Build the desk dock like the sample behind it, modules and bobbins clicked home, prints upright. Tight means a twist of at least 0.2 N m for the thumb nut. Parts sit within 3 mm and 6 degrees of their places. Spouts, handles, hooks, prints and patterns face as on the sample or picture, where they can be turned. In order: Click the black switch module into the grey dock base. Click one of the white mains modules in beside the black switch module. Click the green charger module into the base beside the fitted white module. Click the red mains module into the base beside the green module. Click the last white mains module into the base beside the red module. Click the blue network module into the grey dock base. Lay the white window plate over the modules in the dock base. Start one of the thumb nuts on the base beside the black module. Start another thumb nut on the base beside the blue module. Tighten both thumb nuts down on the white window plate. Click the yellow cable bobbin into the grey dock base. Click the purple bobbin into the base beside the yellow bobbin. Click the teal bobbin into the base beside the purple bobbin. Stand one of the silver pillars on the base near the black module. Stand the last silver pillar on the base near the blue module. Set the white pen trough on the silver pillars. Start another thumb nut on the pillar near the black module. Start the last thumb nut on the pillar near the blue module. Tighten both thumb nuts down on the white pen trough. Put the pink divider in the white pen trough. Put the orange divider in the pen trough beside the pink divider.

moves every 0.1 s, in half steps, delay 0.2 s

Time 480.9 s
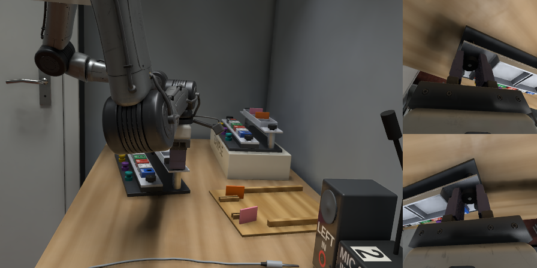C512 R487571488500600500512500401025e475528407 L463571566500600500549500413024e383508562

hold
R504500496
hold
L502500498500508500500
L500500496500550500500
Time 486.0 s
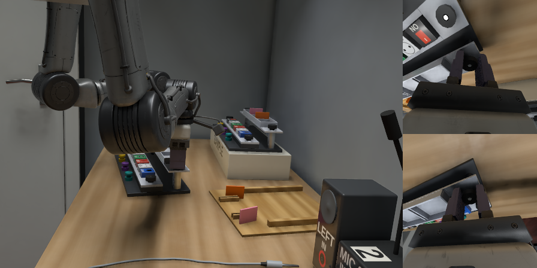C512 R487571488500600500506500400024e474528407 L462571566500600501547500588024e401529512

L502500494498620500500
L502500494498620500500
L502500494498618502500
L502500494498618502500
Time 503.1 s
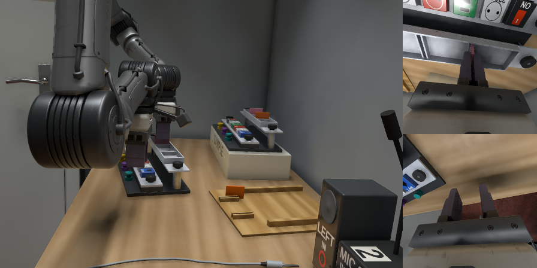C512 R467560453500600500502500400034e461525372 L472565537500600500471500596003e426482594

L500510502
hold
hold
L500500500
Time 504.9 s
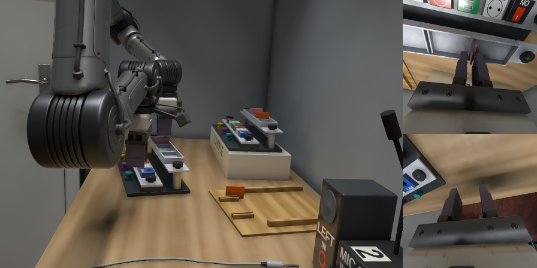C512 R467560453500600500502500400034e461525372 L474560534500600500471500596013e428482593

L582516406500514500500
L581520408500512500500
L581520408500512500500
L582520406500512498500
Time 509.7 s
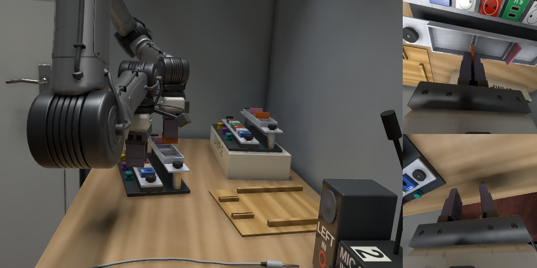C512 R467560453500600500502500400034e461525372 L479559516500600500471500596003e440491584

L500502500
hold
hold
hold
hold
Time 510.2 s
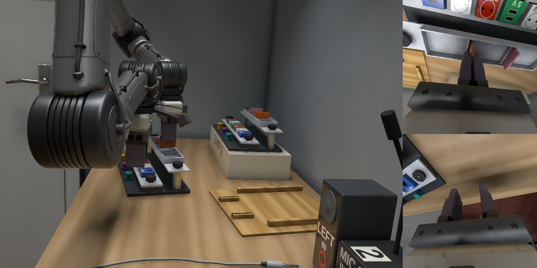C512 R467560453500600500502500400034e461525372 L478561517500600500470500595003e438492585

L502500498
hold
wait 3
L498504500
L498508500
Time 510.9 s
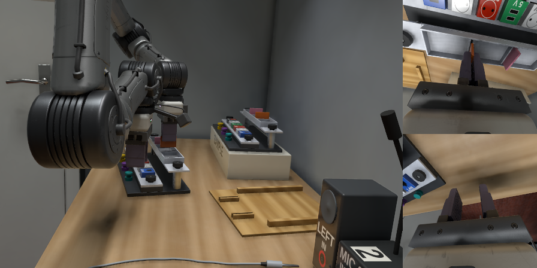C512 R467560453500600500502500400034e461525372 L478561517500600500470500595003e439492585

L500510500
L500510500
L500512500
L500512500
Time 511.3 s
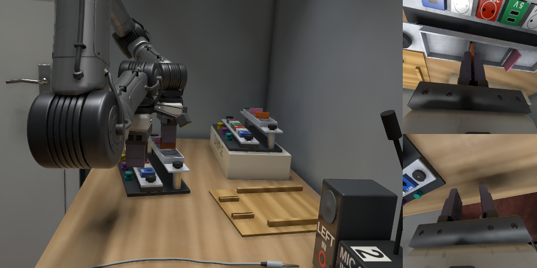C512 R467560453500600500502500400034e461525372 L478563517500600500470500595003e439492584

L500510500
L500508500
L500508500
L500510500
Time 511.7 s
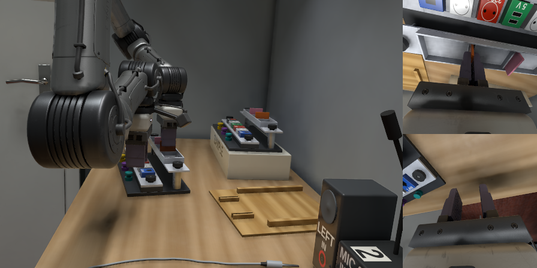C512 R467560453500600500502500400034e461525372 L478565517500600500470500595003e438493584

L500510500
hold
hold
L500502500500500500510
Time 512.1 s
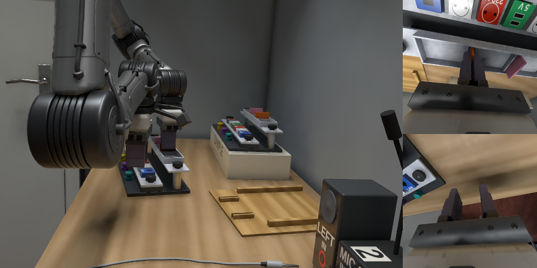C512 R467560453500600500502500400034e461525372 L478567517500600500470500595003e438494583

hold
hold
hold
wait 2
R500500500500500500540 L500494500
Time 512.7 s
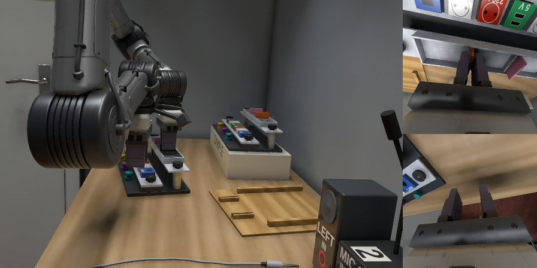C512 R467560453500600500502500400034e461525372 L478567517500600500470500595013e438494583

R500500500500500500540 L500478500
R500500500500500500540 L504460506
R500500500500500500540 L510442525500496500500
R500500500500500500540 L516432547500492500500
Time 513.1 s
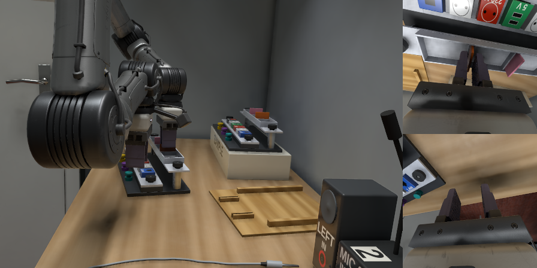C512 R467560453500600500502500400044e461525372 L478564517500600500470500595013e438493584

R500500502502500500537 L523436570500486500500
L526446582500484500540
L529452591500484500540
L531456593500484500540
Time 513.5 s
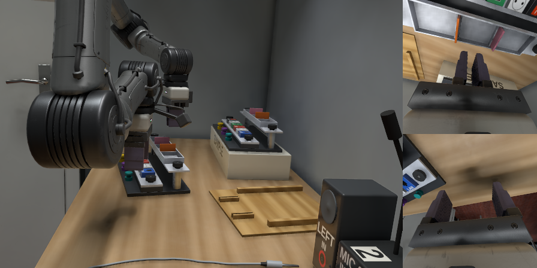C512 R467560453500600500502500400079e461525372 L482551528500600500463500593013e436484591

L529460589500486502540
L526466578500490500540
L520474558500494500540
L511484537500498500540
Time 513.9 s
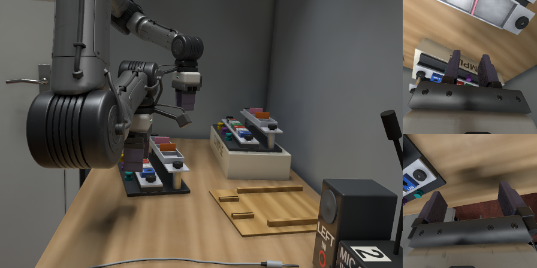C512 R467560453500600501502501400094e461525372 L487543545500600500454500589034e430472598

L507494517500500500540
L502498504502500500533
L500500498
L500500498500500500500
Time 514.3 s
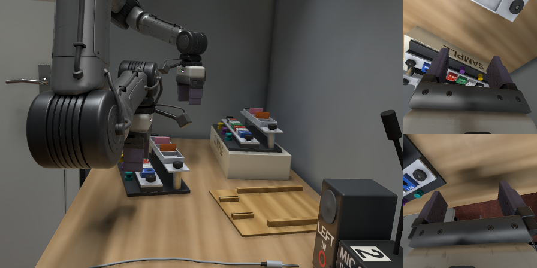C512 R467560453500600501502501400094e461525372 L490539554500600499452501588070e427468600

hold
hold
hold
hold
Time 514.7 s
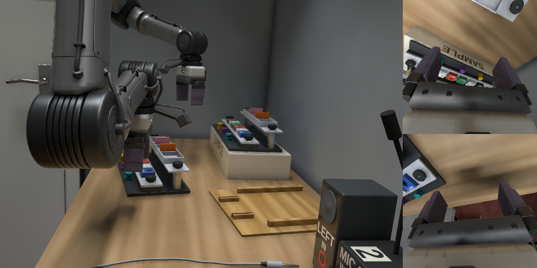C512 R467560453500600500502500400094e461525372 L490539554500600500452500588094e427468600

hold
hold
hold
hold
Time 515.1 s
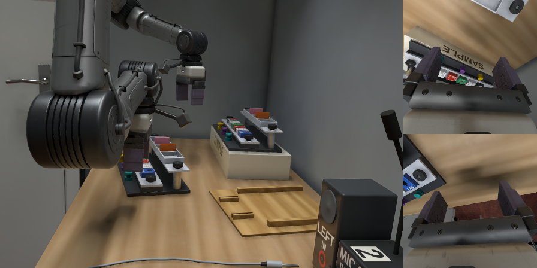C512 R467560453500600500502500400094e461525372 L490539554500600500452500588094e427468600

hold
hold
hold
hold
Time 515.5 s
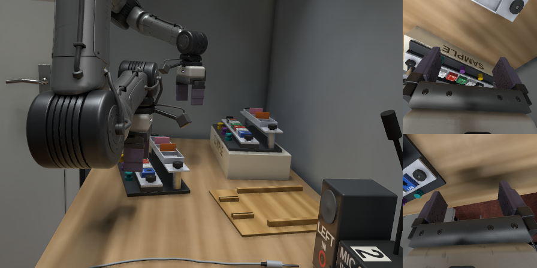C512 R467560453500600500502500400094e461525372 L490539554500600500452500588094e427468600

done
